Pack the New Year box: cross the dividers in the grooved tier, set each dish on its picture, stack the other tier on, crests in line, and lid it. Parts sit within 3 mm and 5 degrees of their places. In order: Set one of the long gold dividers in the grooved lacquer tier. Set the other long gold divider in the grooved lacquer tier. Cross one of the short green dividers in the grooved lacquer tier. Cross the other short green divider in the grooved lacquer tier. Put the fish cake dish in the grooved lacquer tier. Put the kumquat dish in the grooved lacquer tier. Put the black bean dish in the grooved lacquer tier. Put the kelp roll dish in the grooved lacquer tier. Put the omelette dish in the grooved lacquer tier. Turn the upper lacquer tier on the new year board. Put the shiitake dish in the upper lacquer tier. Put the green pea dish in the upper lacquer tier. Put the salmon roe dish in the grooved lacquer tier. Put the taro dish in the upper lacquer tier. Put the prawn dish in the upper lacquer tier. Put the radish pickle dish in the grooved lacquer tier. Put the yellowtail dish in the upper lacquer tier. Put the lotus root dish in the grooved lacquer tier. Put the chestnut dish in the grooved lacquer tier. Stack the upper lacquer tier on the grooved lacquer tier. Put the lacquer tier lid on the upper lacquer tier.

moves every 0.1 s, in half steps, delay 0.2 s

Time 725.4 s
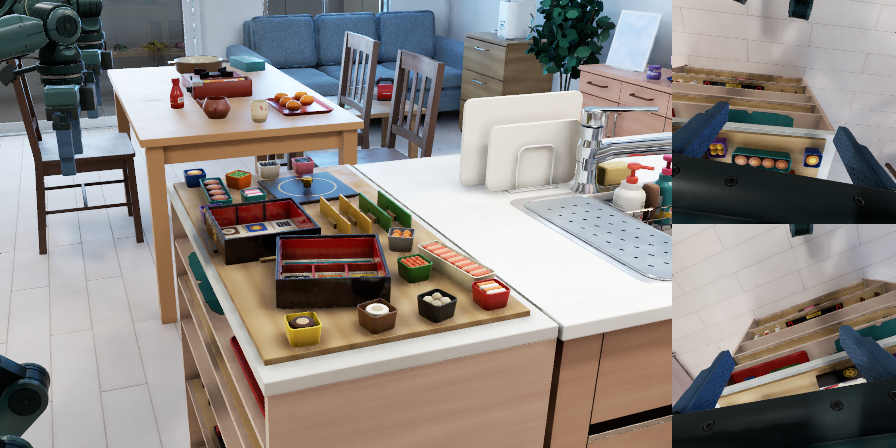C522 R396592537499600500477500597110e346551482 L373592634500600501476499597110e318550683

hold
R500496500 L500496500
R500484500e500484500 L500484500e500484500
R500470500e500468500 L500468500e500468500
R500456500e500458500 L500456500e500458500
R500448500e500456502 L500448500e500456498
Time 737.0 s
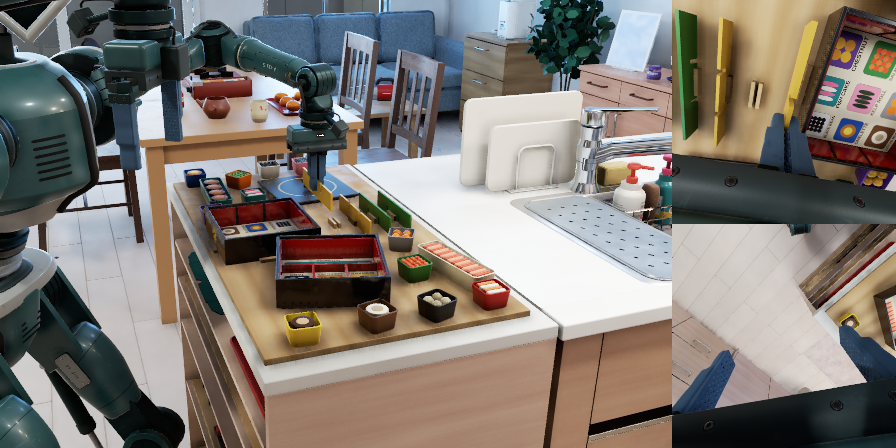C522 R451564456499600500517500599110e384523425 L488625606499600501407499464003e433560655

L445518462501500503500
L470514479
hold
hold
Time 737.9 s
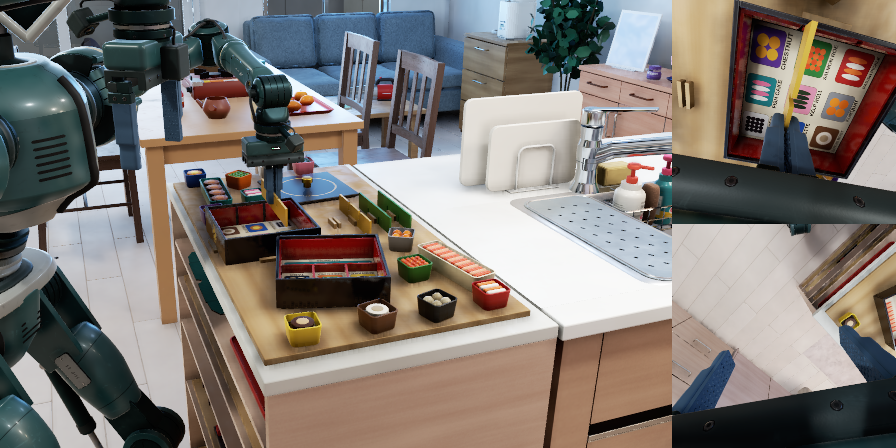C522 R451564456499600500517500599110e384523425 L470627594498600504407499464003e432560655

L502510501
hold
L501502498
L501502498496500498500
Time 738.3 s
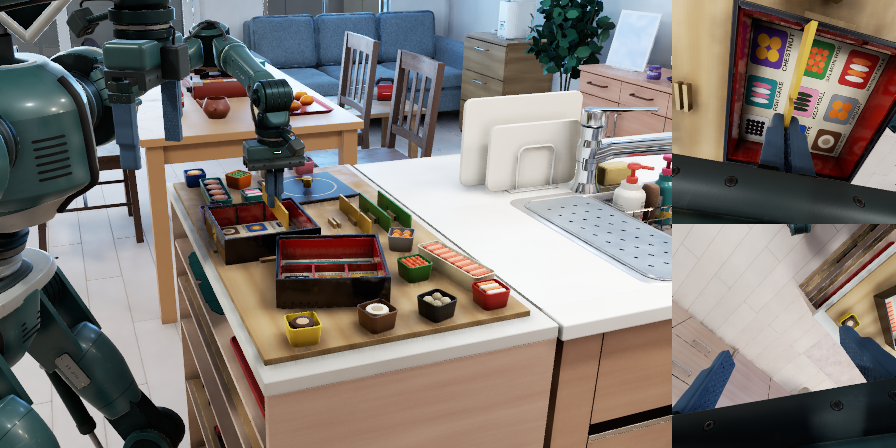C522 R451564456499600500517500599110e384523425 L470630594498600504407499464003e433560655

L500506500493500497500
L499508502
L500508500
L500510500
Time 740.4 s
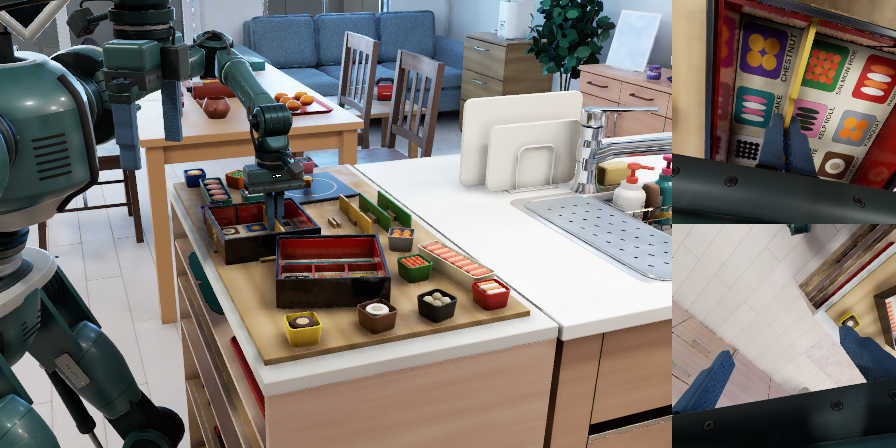C522 R451564455499600500517500599110e384523425 L470641594499600500407500464009e433566656

hold
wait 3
L500464500
L506428502
L528418512
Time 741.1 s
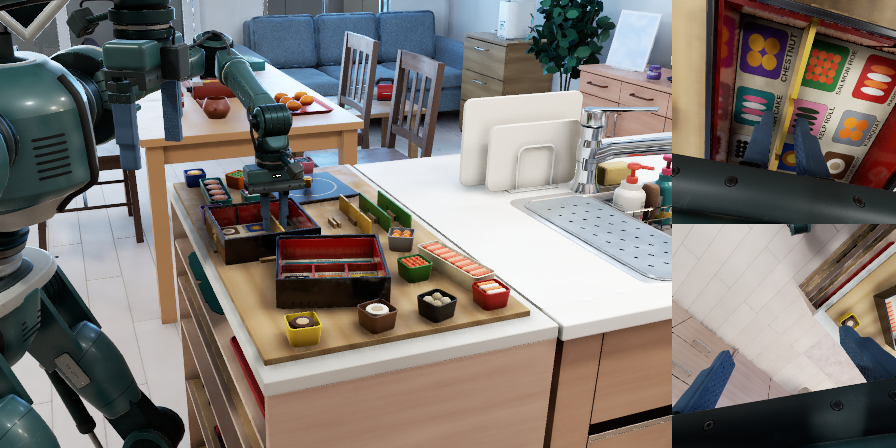C522 R451564455499600500517500599110e384523425 L470641594499600500407500464022e433566656

L557430524
L592456534
L614480544e534486471
L621492548e545488460
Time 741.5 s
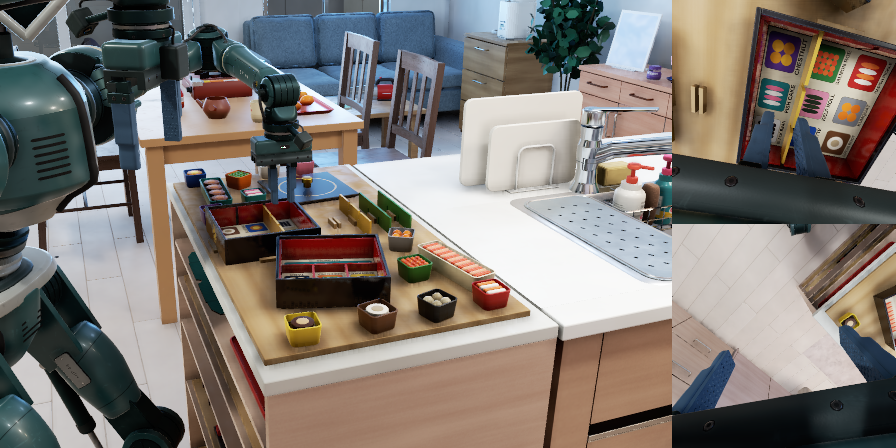C522 R451564456499600500517500599110e384523425 L476626597500600500407500464022e432562656

L621494548e549494456
L604496541e547498455
L582496532
L546498519
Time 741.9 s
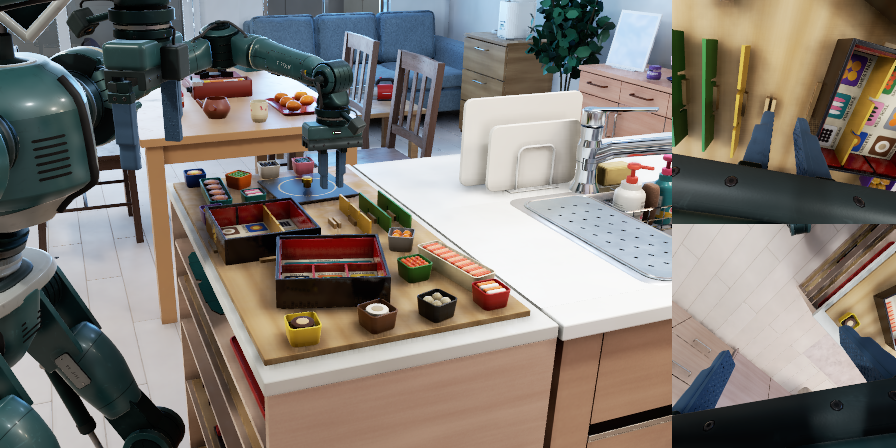C522 R451564456499600500517500599110e384523425 L501622606499600500407498464022e441560648

L517500507
hold
hold
hold
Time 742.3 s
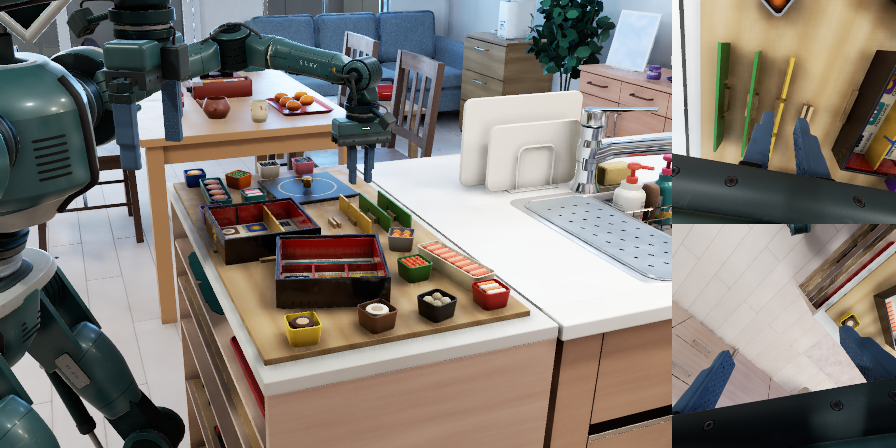C522 R451564455499600500517500599110e384523425 L513622610499600500407499464022e446560643

hold
L500502500
L501502498
hold
hold
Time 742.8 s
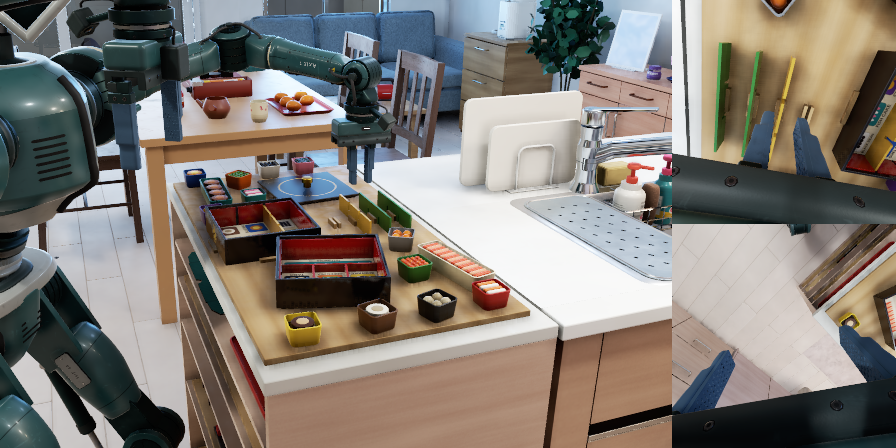C522 R451564456499600500517500599110e384523425 L513622610499600500407499464022e446560643

hold
L493526517
L487552531
L485568535
L489568526
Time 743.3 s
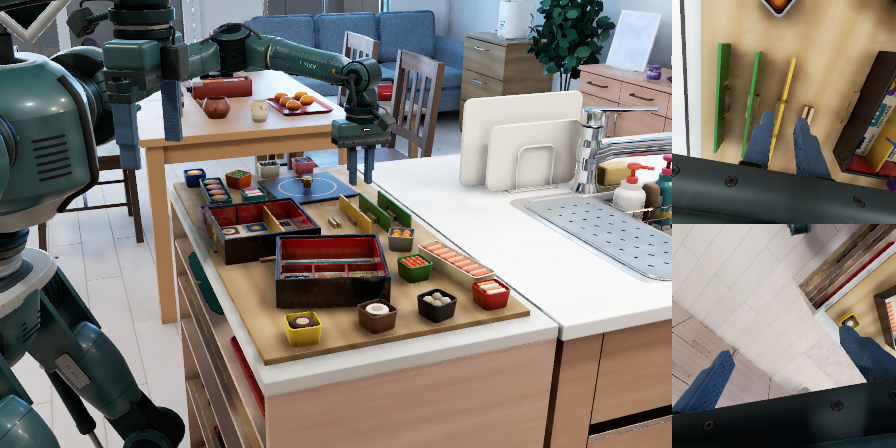C522 R451564455499600500517500599110e384523425 L512624611499600500407499464022e445561643

L492564514
L498554506
L500534500
L500514500
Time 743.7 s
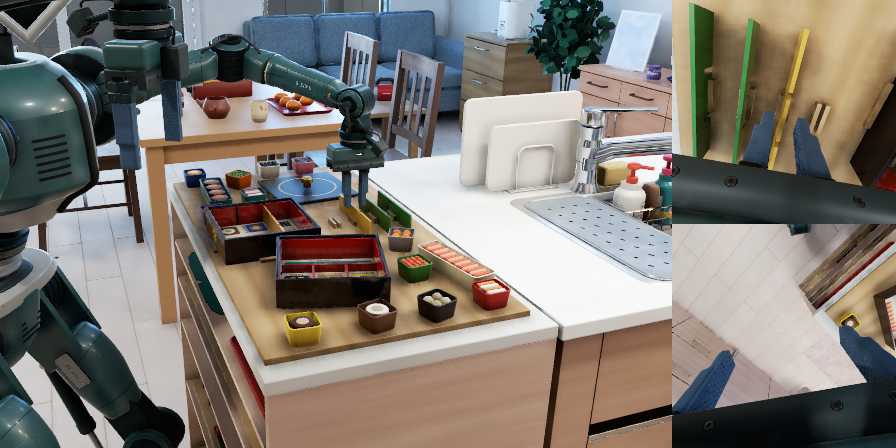C522 R451564456499600500517500599110e384523425 L510638617499600500407499464022e444567647

hold
hold
L500500500500500500478
hold
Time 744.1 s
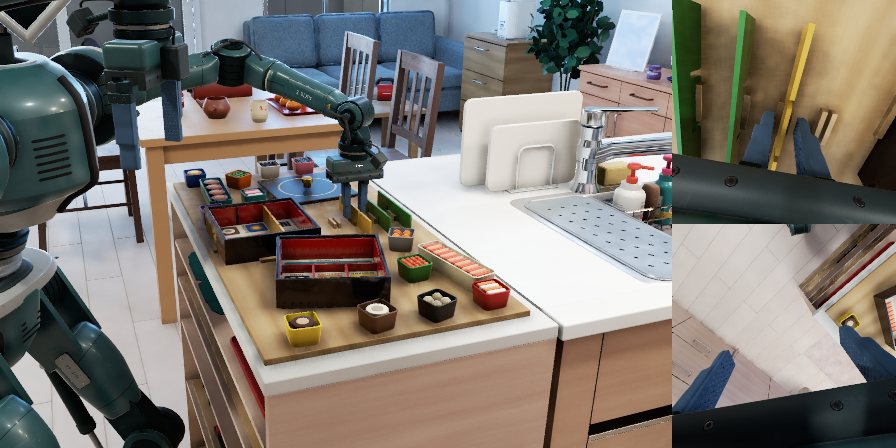C522 R451564455499600500517500599110e384523425 L510643617499600500407499464022e444569646

hold
hold
hold
hold
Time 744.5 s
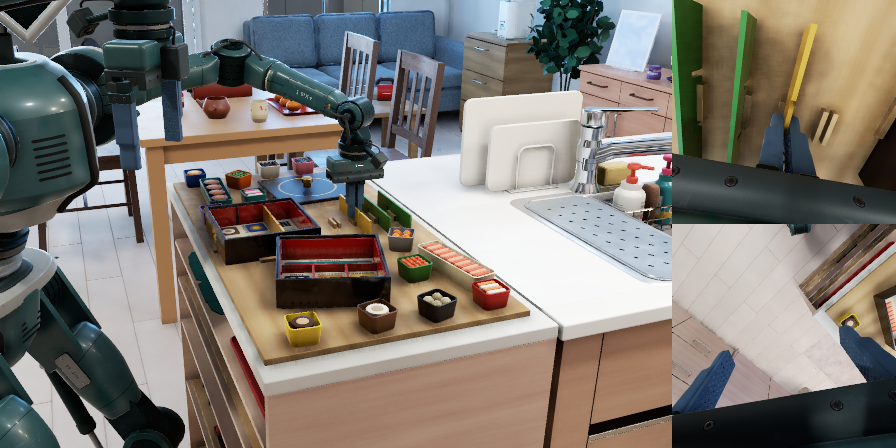C522 R451564456499600500517500599110e384523425 L510643617499600500407499464003e444569646

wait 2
L498466499
L497432497
L489414491e486464507
L474420485
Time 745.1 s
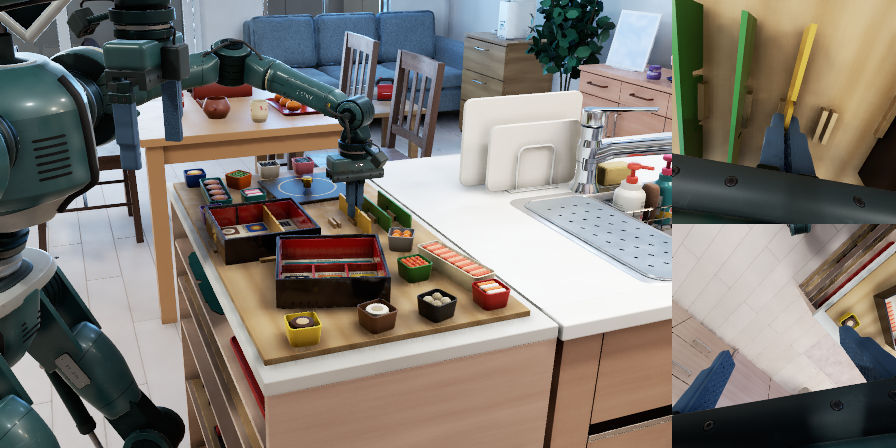C522 R451564456499600500517500599110e384523425 L510641617499600500407499464003e444568647

L443450470
L414480453501500503500
L400496445
L396500443501500503500
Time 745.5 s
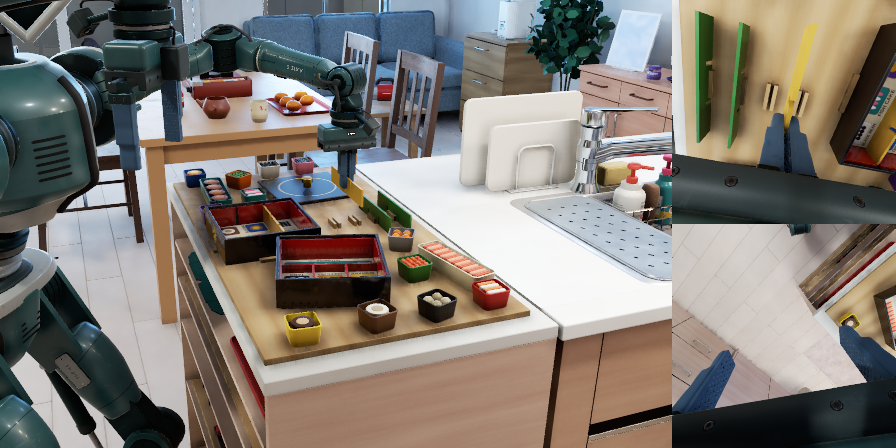C522 R451564455499600500517500599110e384523425 L503625613500600500407500464003e439562650

L396502443502500501500
L397502441502500501500e482496512
L397500441501500503500e489492506
L398502442e498494499
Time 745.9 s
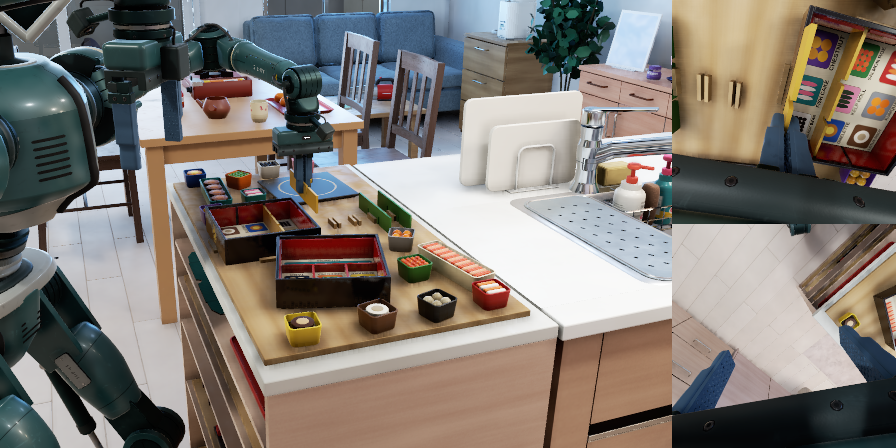C522 R451564456499600500517500599110e384523425 L481625602499600502407500464003e432562656

L417512454501500503500e503496499
L440518466
L468514482
hold
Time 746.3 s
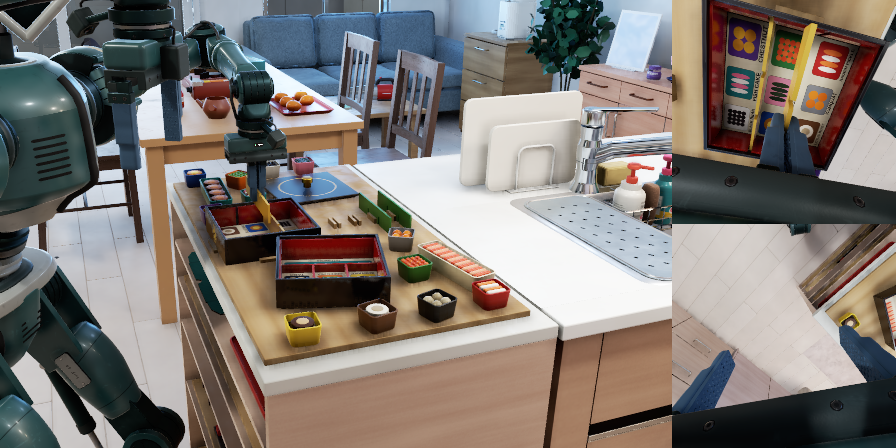C522 R451564455499600500517500599110e384523425 L461626591499600504407500464003e431561657

hold
hold
L503502499
L502508501
L502510501
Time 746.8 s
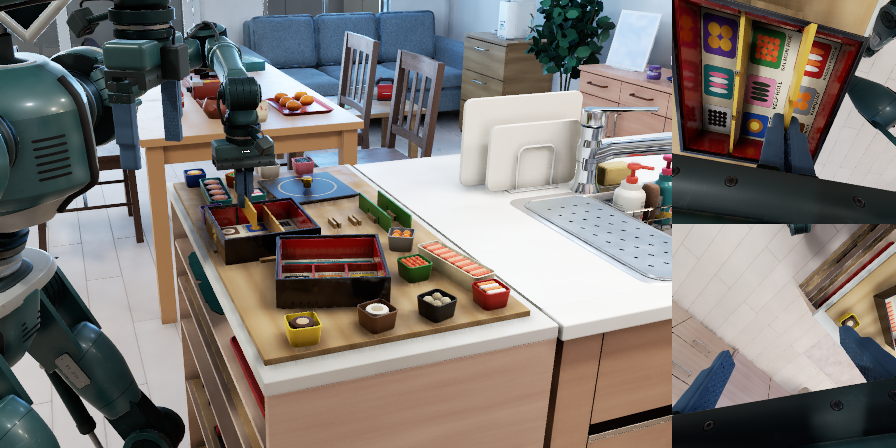C522 R451564456499600500517500599110e384523425 L457627589498600503407500464003e431561656

L502510501
L502508501
L501506498
hold
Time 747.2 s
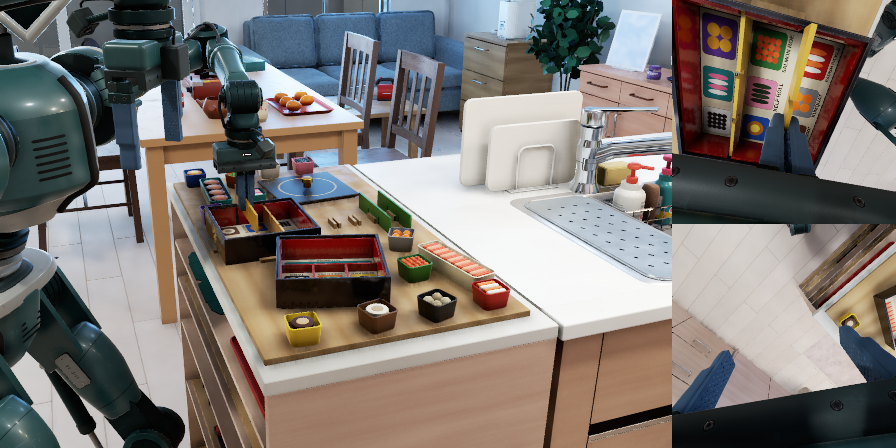C522 R451564456499600500517500599110e384523425 L457629589498600503407500464003e432562656

L501504498496500498500
L500506500493500497500
L500508500
L500508500
